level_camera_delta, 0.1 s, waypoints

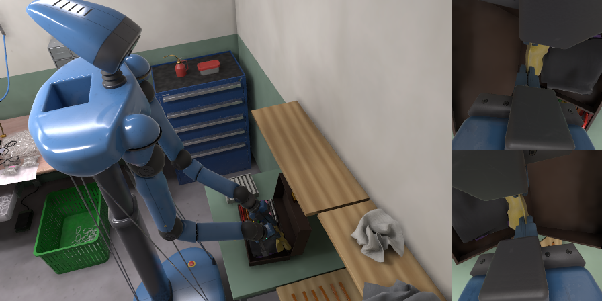R 109 1339 914, 56 74 36, 77 -63 10, 4. L 99 1341 984, 63 75 -22, -77 63 -9, 6. Base. Camera 1463, -6 66 75, 100 9 0

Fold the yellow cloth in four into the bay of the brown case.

R477504496501500496498 L478504496500500503501 B500500500
